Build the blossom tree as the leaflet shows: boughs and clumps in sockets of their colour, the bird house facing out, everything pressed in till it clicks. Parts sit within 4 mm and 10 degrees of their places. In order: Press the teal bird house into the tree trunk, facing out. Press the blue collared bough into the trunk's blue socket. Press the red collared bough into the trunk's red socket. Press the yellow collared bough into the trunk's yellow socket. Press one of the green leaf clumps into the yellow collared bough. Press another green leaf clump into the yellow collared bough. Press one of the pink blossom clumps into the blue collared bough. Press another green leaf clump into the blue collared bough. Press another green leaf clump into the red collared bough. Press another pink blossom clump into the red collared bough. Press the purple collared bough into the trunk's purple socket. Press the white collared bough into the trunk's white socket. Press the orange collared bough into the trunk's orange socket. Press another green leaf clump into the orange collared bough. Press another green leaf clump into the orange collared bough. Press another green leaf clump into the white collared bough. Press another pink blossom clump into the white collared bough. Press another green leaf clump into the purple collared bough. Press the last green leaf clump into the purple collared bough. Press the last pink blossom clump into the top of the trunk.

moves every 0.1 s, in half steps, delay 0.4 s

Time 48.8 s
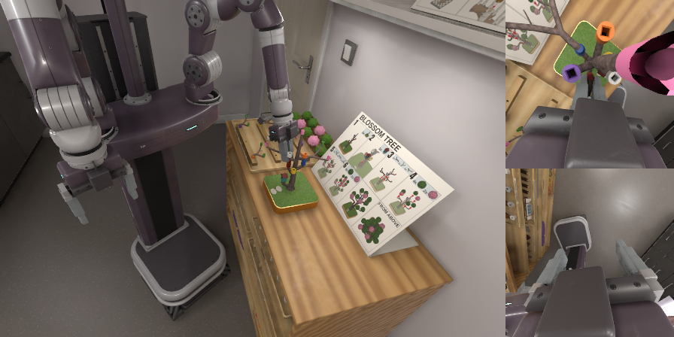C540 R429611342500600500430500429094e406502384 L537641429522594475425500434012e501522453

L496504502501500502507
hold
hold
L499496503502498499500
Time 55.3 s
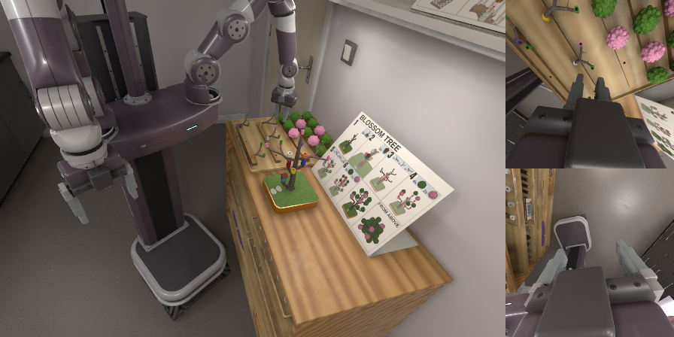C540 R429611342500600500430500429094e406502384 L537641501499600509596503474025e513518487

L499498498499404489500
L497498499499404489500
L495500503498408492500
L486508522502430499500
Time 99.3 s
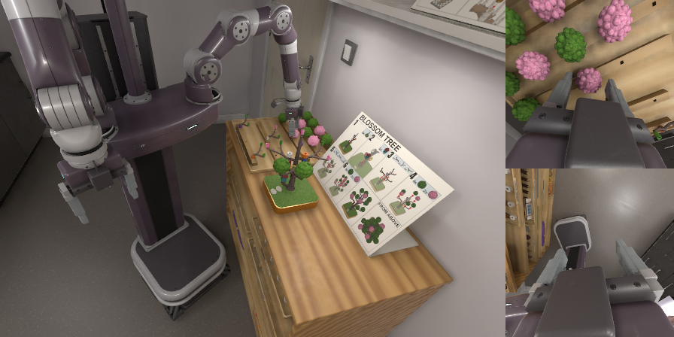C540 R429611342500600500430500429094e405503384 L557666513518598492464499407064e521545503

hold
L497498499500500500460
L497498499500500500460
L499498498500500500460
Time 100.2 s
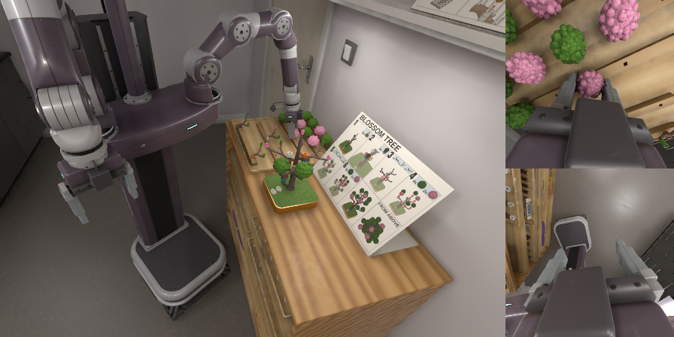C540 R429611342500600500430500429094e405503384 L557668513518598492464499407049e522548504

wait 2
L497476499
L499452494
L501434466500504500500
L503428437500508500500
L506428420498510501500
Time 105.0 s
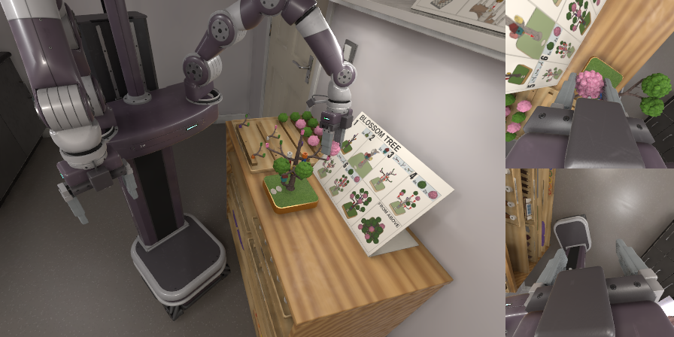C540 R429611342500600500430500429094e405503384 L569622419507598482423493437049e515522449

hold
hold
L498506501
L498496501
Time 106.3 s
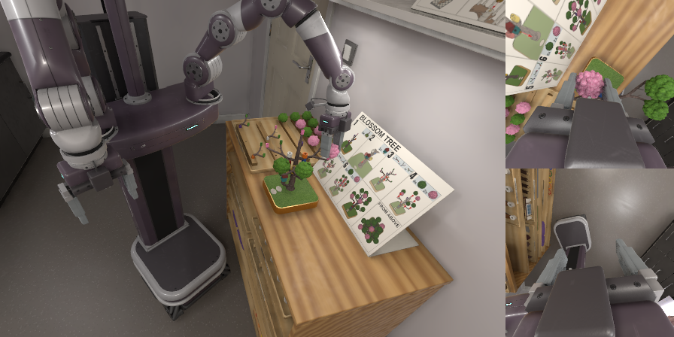C540 R429611342500600500430500429094e405502384 L569623419507598482423494437064e515522449

L495460513
L500452542500498500500
L507452570
L512474590502494499500
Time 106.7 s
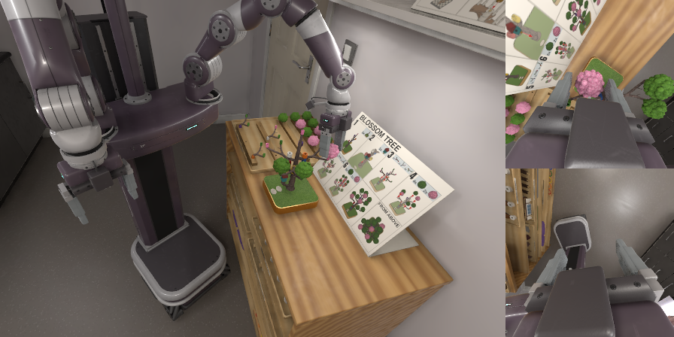C540 R429611342500600500430500429094e405503384 L569621419507598481423493437064e514521449

L517500600502492499500
L518522602501490497500
L517536599503490496500
L517544594504490498500
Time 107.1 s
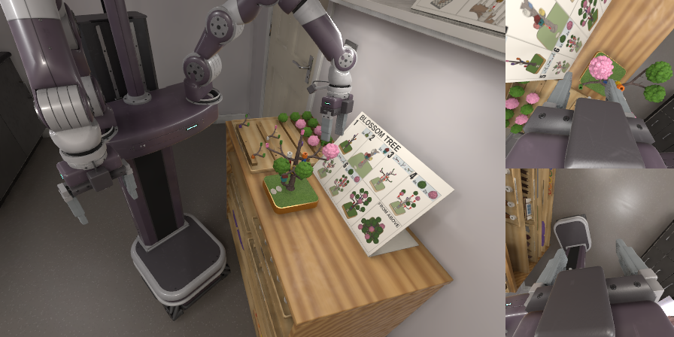C540 R429611342500600500430500429094e405503384 L571612432508598481424494435064e511516457

L520550592503490496500
L520556588503488496500
L523560584503488496500
L529566579503490496500
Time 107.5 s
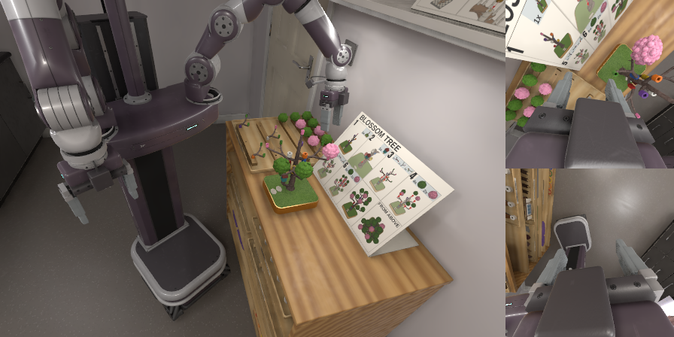C540 R429611342500600500430500429094e405503384 L576619454510598483429495430064e515519466

L535570572503490496500
L542572564503490496500
L548572554504490498500
L552570539503492496500
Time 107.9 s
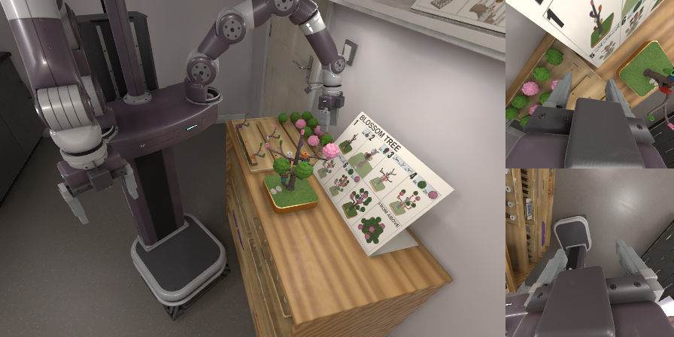C540 R429611342500600500430500429094e405503384 L582633472513598484435496425064e523528476

L552564526503492496500
L540548514
L527530505
L513514500501498497500
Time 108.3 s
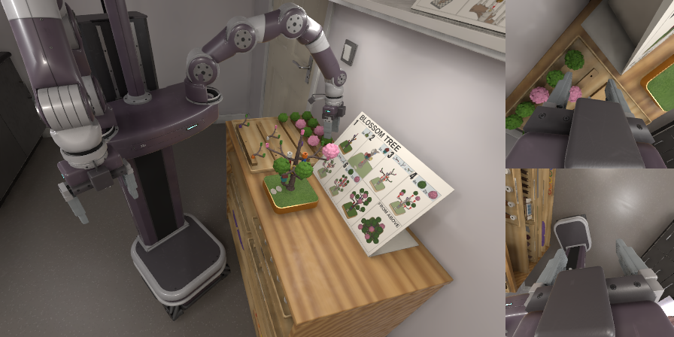C540 R429611342500600500430500429094e405503384 L593649484515598486440498420064e533545482

hold
hold
hold
L502518504501500497500
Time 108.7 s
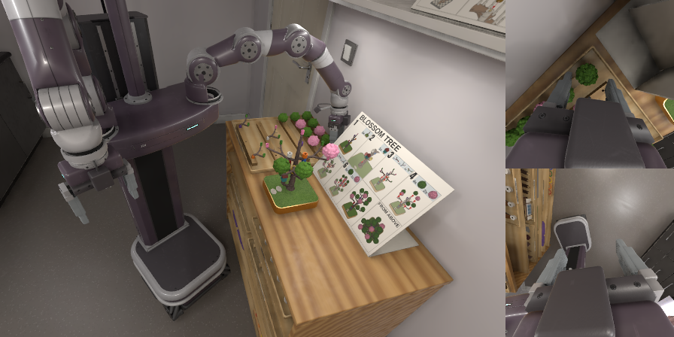C540 R429611342500600500430500429094e405503384 L599657485515598487442498419064e537555483

L504536505501502497500
L502542504
L501540502
L498532501
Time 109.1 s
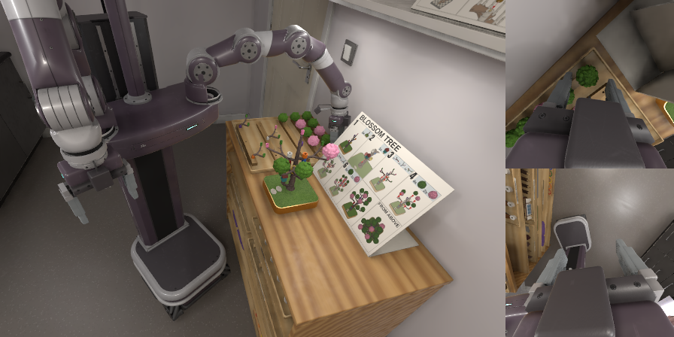C540 R429611342500600500430500429094e405503384 L600659486517598488442500419064e537558483

L497518499
L497506499
hold
hold
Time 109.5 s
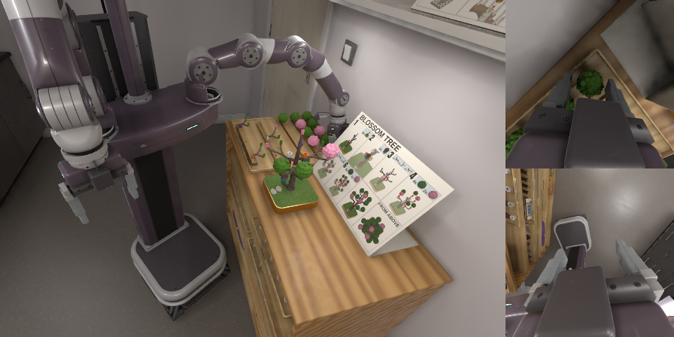C540 R429611342500600500430500429094e405503384 L601668486517598488441500419064e539566484

L498498501500500500460
L498498501500500500460
L497498499500500500460
L498498501502500499490
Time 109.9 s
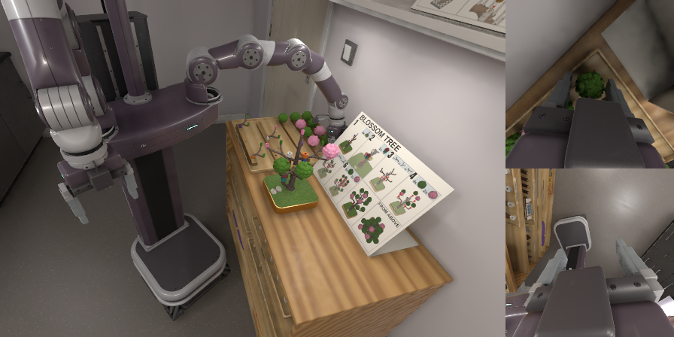C540 R429611342500600500430500429094e405503384 L601669486517598488441500419064e539567483

L498496501502500499490
L498496501500500500490
hold
hold
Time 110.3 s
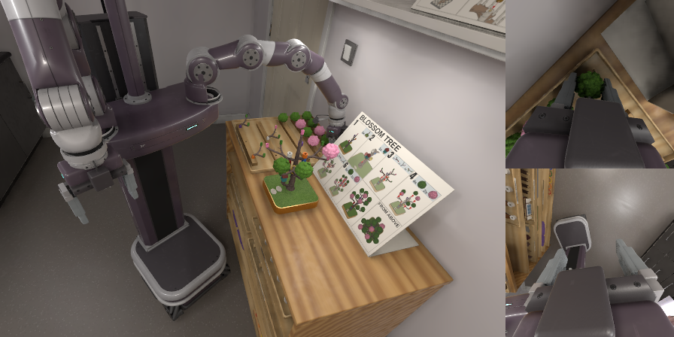C540 R429611342500600500430500429094e405503384 L601669486517598488441500419049e539567483

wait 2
L496474502
L493450499
L473428491500502500500
L451414481500506500500
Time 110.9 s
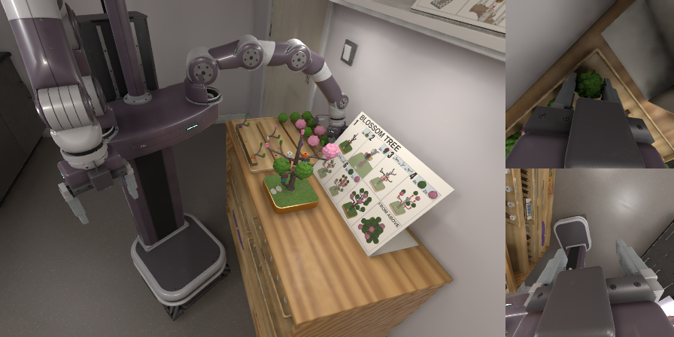C540 R429611342500600500430500429094e405503384 L601669486517598488441500419049e539567483

L441410475500508500500
L438410468500508500500
L438414463501510502500
L441416455499510503500
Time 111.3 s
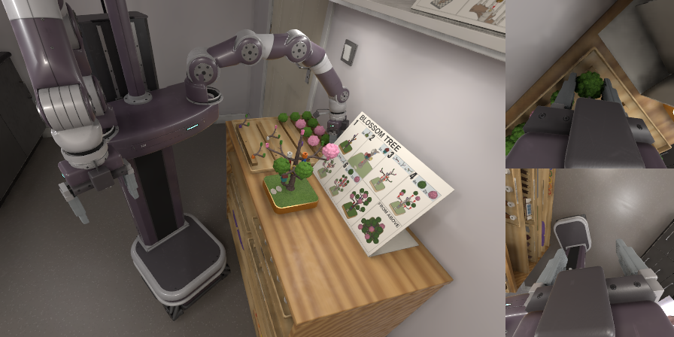C540 R430611342500600500430500429094e405503384 L597657485518598488440501420049e535550482

L449418445498510501500
L455420435498512501500
L460424426499512503500
L463428420500512504500
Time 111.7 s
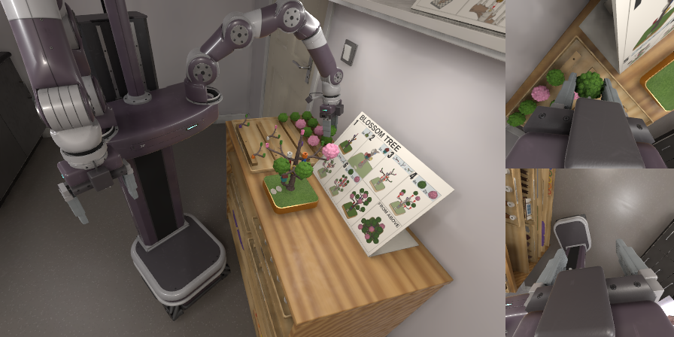C540 R429611342500600500430500429094e405503384 L584638478518598488435502424049e524530477

L465432415499510503500
L464438413499510503500
L464446413499510503500
L467458418499508503500
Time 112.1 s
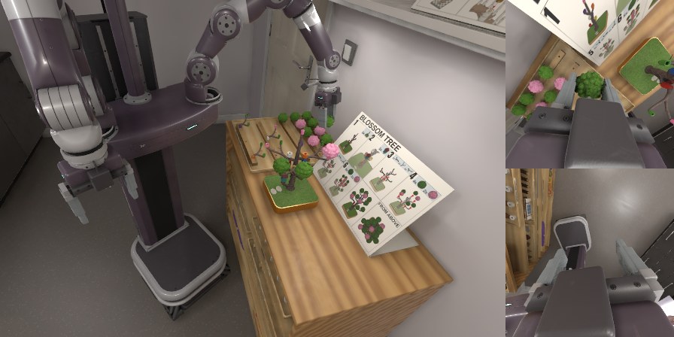C540 R429611342500600500430500429094e405503384 L575621463517598486429502429049e512517469

L476474436498506501500
L484490454498504501500
L493498477
hold
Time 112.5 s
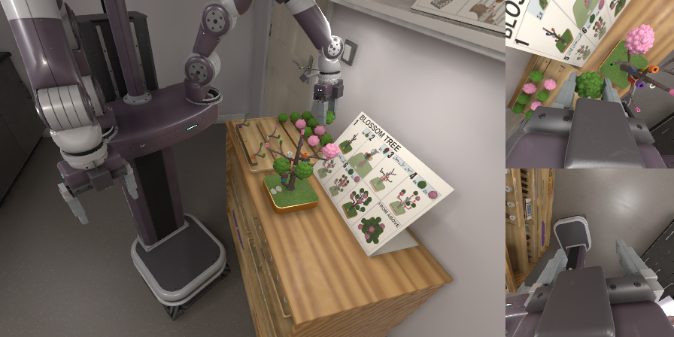C540 R429611342500600500430500429094e405503384 L569610447515598486425502434049e505511463

L498498501
hold
hold
hold
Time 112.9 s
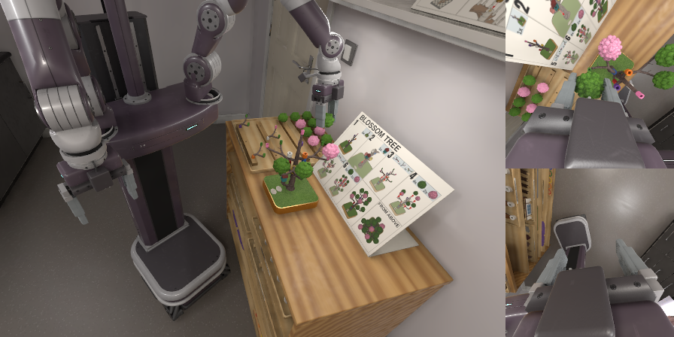C540 R429611342500600500430500429094e405503384 L566607437514598485423501436049e502510459

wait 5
L501510497500502500500
L506524495
L508534494499502503500
L505538497
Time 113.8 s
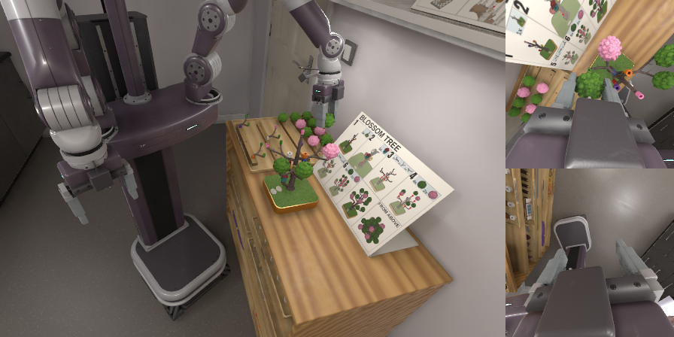C540 R429611342500600500430500429094e405503384 L566607437514598485423501436049e502510459

L502532499
L498522501
L496518502
L496518502
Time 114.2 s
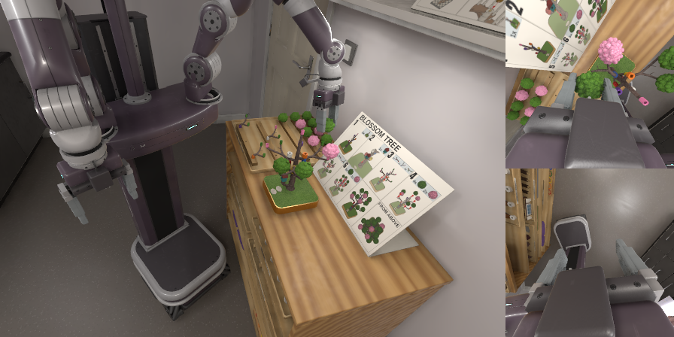C540 R429611342500600500430500429094e405503384 L567613435512598485422500437049e507514458

L498518501
L496522502
L497520504
L497516504
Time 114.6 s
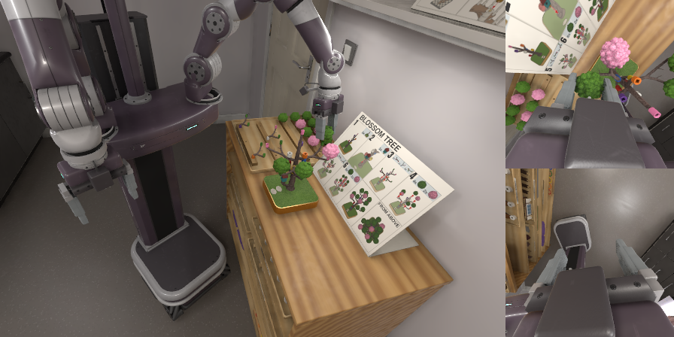C540 R429611342500600500430500429094e405502384 L567619435512598484422500437049e509516457

L497516504
hold
L497516504
hold
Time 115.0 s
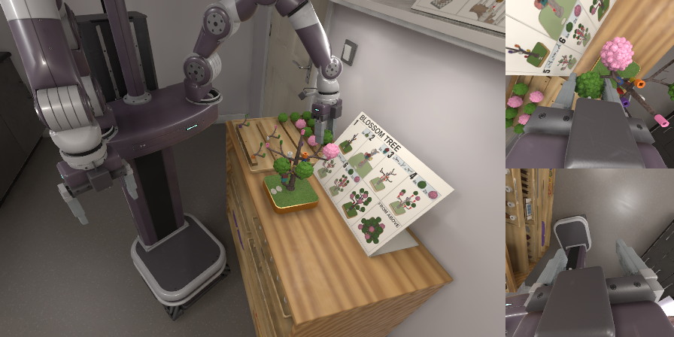C540 R429611342500600500430500429094e406502384 L567621435513598484422501437049e511517457

hold
L496504502
L496494502
L496492502
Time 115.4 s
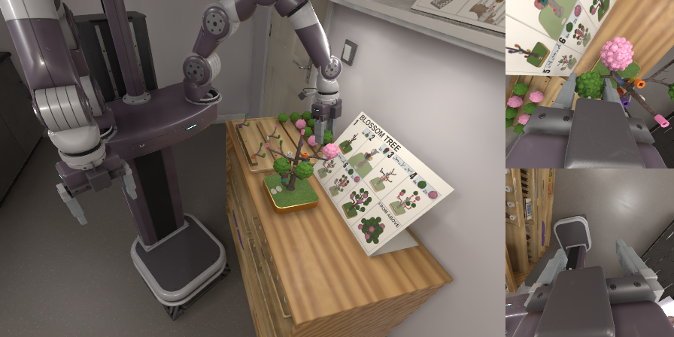C540 R429611342500600500430500429094e406503384 L567621435514598484422501437049e511517457

hold
hold
hold
L496492502499500503515
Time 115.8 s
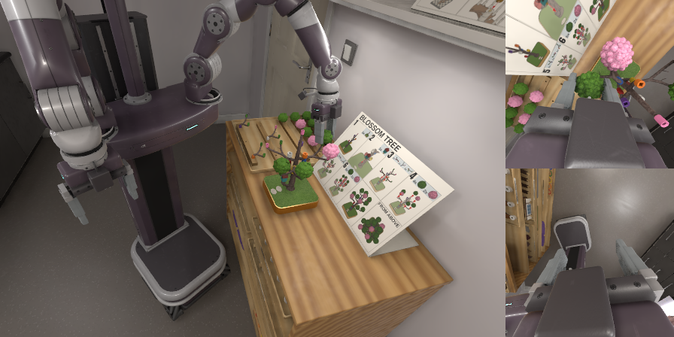C540 R430611342500600500430500429094e405503384 L567621435514598485422501437049e510517457

hold
hold
hold
L498498501
L496482502
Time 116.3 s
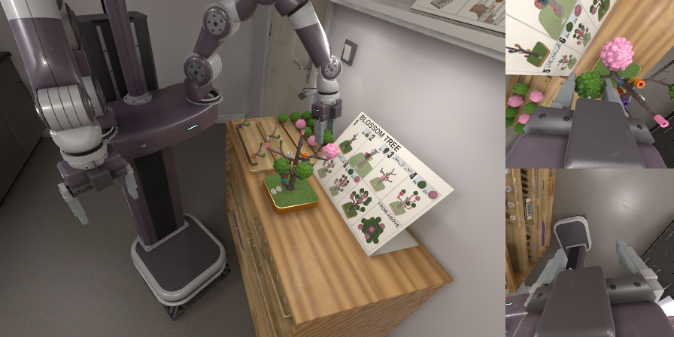C540 R429611342500600500430500429094e405502384 L567621435513598485422501437064e510516457

L490464512
L478460542500498500500
L467468574501494502500
L467486592501488502500
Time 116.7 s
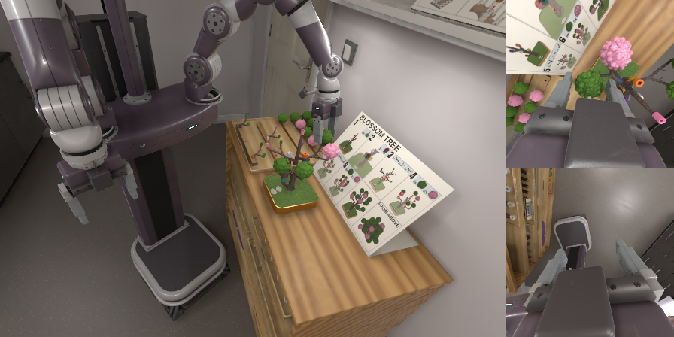C540 R429611342500600500430500429094e405503384 L567619435513598484422500437064e509516457

L470504599504482503500
L475516599504480505500
L477524600504478505500
L479530599504476505500
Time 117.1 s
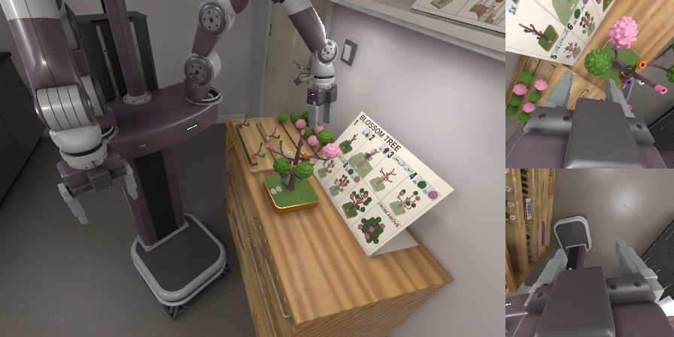C540 R429611342500600500430500429094e405503384 L563612447513598485424500434064e503511462

L482534600504474505500
L484538596504474505500
L487542597504472505500
L488544595504472505500
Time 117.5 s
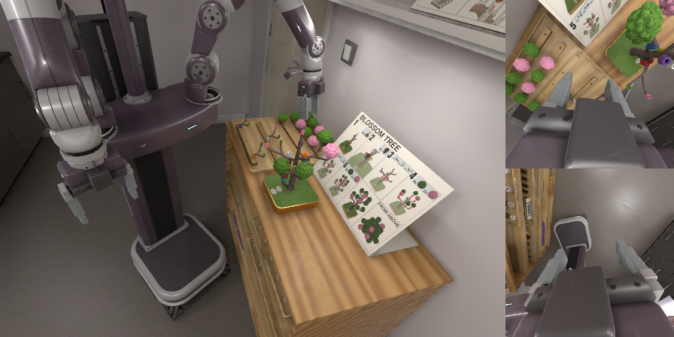C540 R429611342500600500430500429094e405503384 L557617471512599489438499422064e502510473

L490544594504470505500
L490544594505470506500
L488546595505470506500
L488546595504468505500
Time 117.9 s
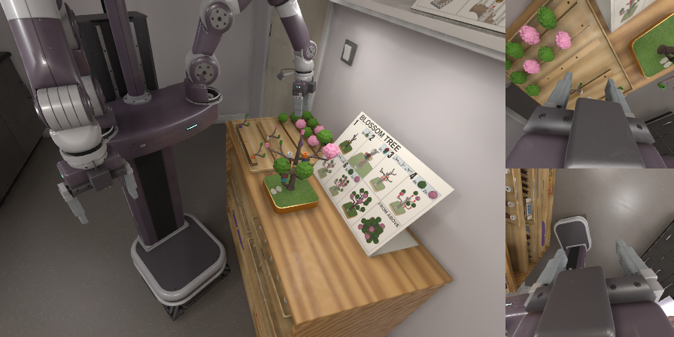C540 R429611342500600500430500429094e405503384 L555626492511599493455498411064e506515483

L487544593504468505500
L487544593503470505500
L487544593503470505500
L485546592503470505500
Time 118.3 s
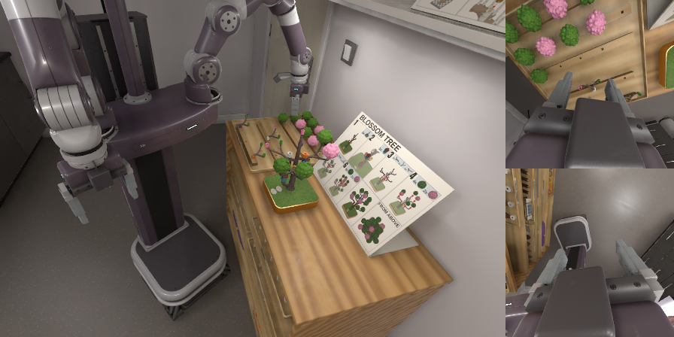C540 R429611342500600500430500429094e405503384 L553637513507600497477498403064e511524495

L483546588503472505500
L482546582503474505500
L483544575502478504500
L488536553503486501500
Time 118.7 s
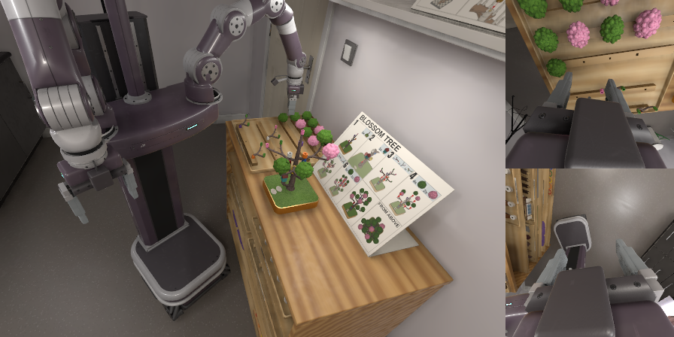C540 R429611342500600500430500429094e405503384 L551647533503600498500498400064e514535508

L492526535
L495514518
hold
hold
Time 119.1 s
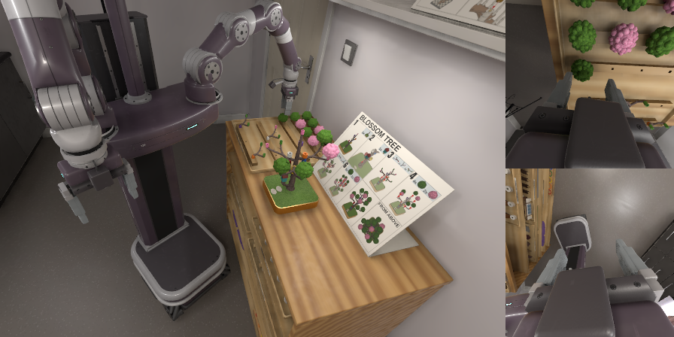C540 R429611343500600500430500429094e405503384 L548656549500600499515499401064e514546518

hold
L497516495
L497532493501500502500
L497538495
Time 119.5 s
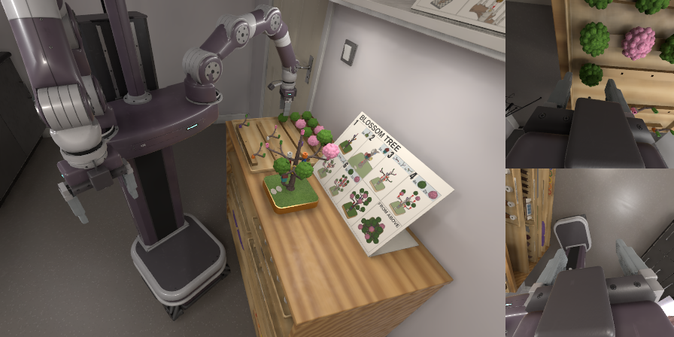C540 R429611342500600500430500429094e405503384 L548658551500600500516500401064e514548519

L499536498
L497528499
L497518499
L499508498
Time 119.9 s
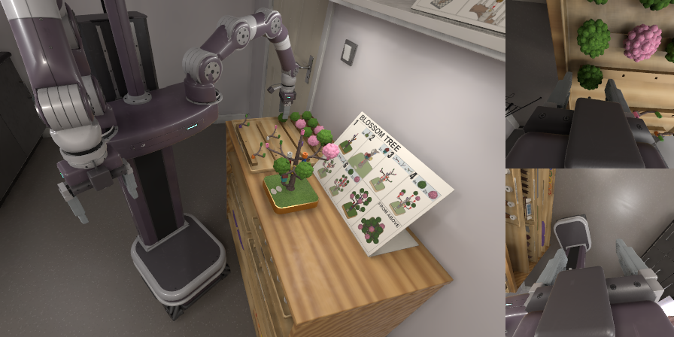C540 R429611342500600500430500429094e405503384 L547664550499600500516500401064e515553520

hold
hold
L497498499500500500460
L498498501500500500460
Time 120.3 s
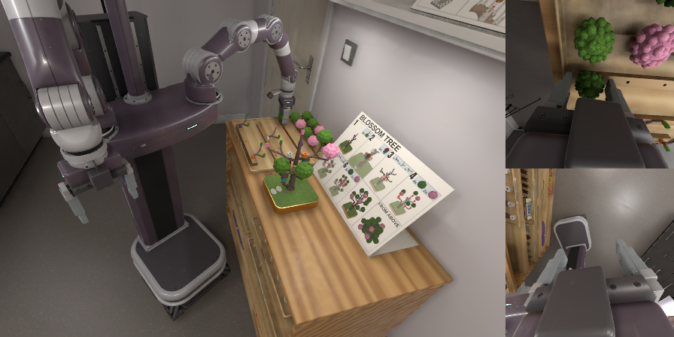C540 R429611342500600500430500429094e405503384 L547669550499600500516500401064e516557521

L499498498500500500460
L499496498500500500490
L497496499500500500490
L497498499500500500490
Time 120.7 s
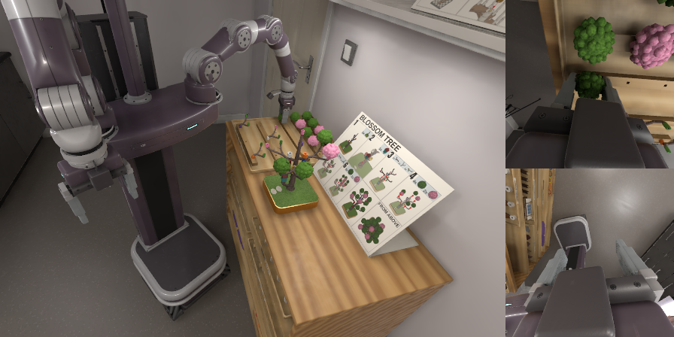C540 R429611342500600500430500429094e405503384 L547669550499600500516500401049e516557521

hold
hold
hold
hold
hold
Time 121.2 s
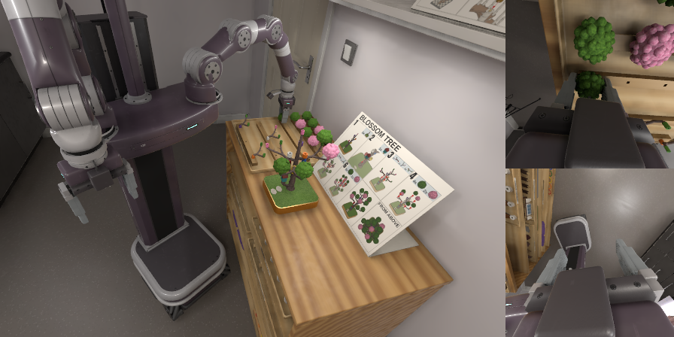C540 R429611342500600500430500429094e405503384 L547669550499600500516500401049e516557521

L499476498
L498452492
L494440465
L490440434500500500500
L491444418
L491448413
L490450411
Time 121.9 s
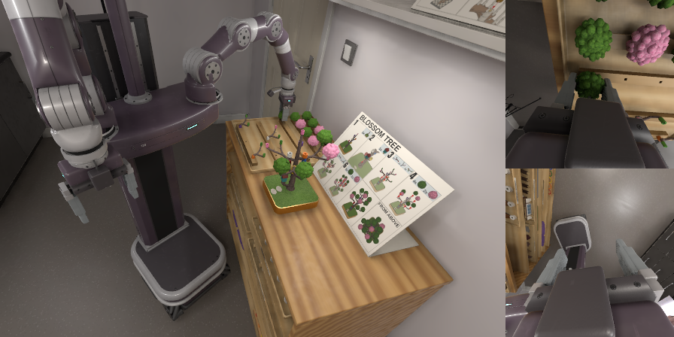C540 R429611343500600500430500429094e405503384 L547663549500600500516500401049e515548518

L488452410
L488452410499500503500
L489452408
L487454409
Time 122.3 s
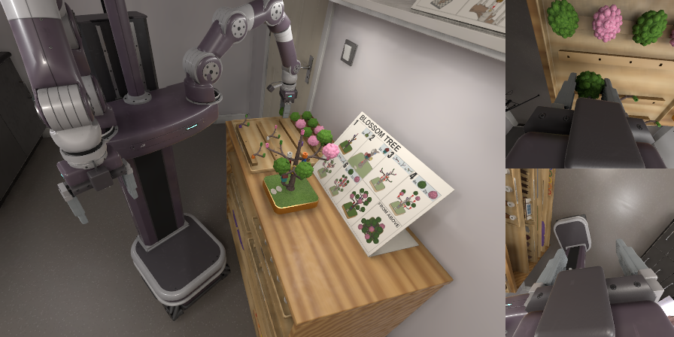C540 R429611342500600500430500429094e405503384 L545651531500600501516501401049e513533505

L486454411
L485454409
L486454407
L487454409
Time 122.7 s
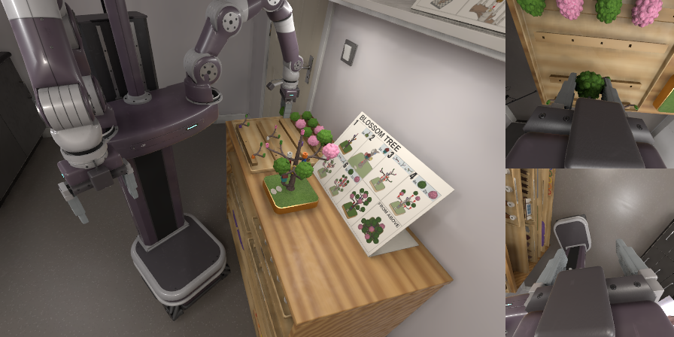C540 R429611342500600500430500429094e405503384 L542640511499600502516502401049e509522492

L485456409500498500500
L484458408
L486458407
L488462406
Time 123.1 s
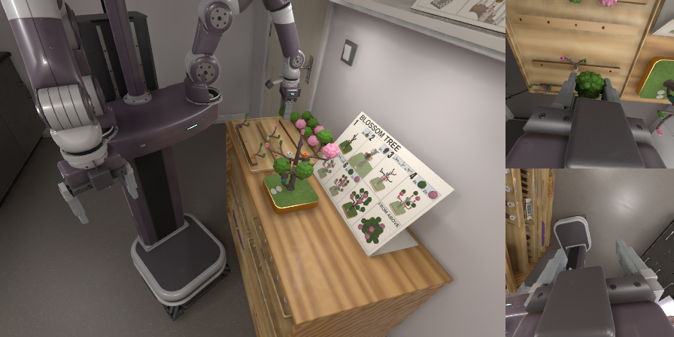C540 R429611342500600500430500429094e405503384 L539630492499600502516503401049e502513479

L488466406
L488474410
L489482418
L492490437
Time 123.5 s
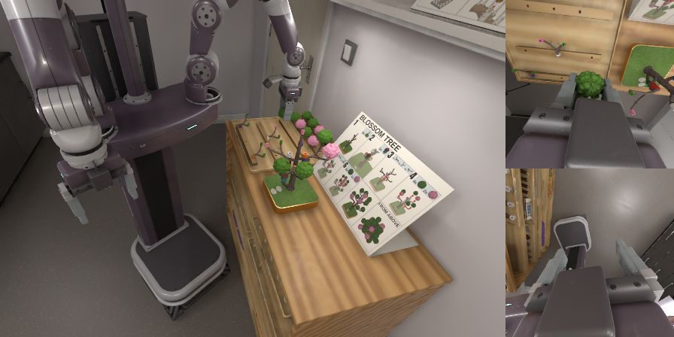C540 R429611342500600500430500429094e405503384 L536621471499600504517504401049e494507468

L494496456
L498500479
hold
L500498500
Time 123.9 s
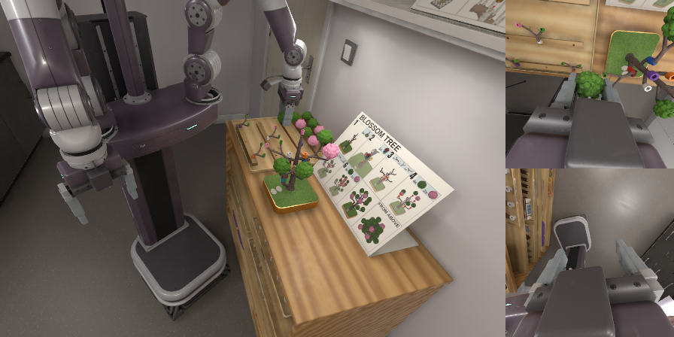C540 R429611342500600500430500429094e405503384 L534617455499600504517504401049e490506462

hold
hold
hold
hold
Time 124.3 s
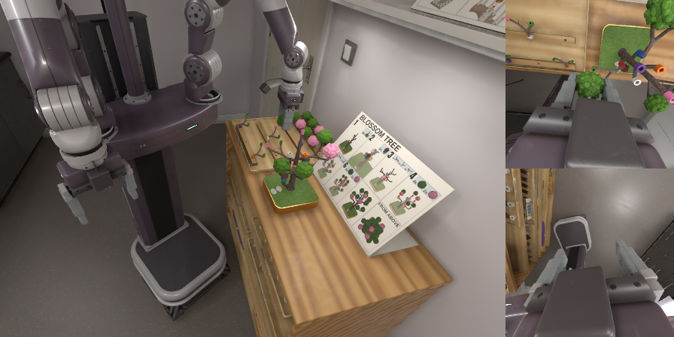C540 R429611342500600500430500429094e405503384 L533616449499600503517503401049e490506460

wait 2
L497516495
L495534489
L496540491498502501500
L497540495
L497534499
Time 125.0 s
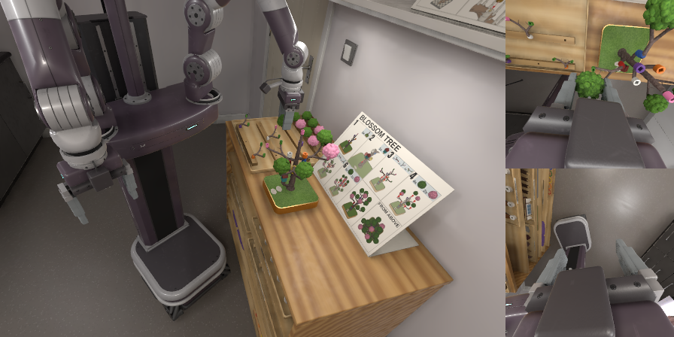C540 R429611342500600500430500429094e405503384 L533617449499600503517503401049e490506460

L498524501
L498520501
L498522501
L498522501
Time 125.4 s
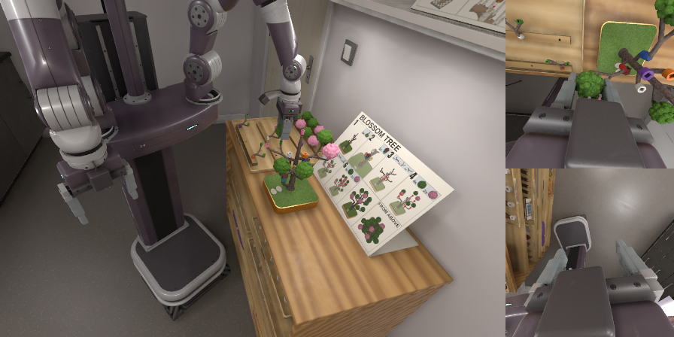C540 R429611342500600500430500429094e405503384 L533627447498600502516503401049e497510457

L498520501
L499522503
hold
hold
